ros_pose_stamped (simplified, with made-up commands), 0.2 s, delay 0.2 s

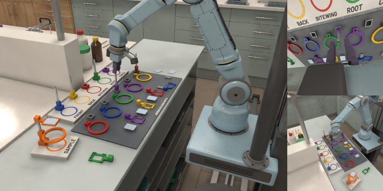R 556 49 1025, 18 1 -98, 0 -100 -1, 22. Camera 20 972 1529, 34 -79 -51, -92 -39 -2
pose: {position: {x: 0.5564, y: 0.0492, z: 1.0245}, orientation: {x: -0.996, y: 0.001, z: -0.092, w: 0.005}}
gripper: {position: 0.0220}

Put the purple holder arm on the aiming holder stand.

pose: {position: {x: 0.5605, y: 0.0441, z: 0.9741}, orientation: {x: -0.996, y: 0.000, z: -0.092, w: 0.005}}
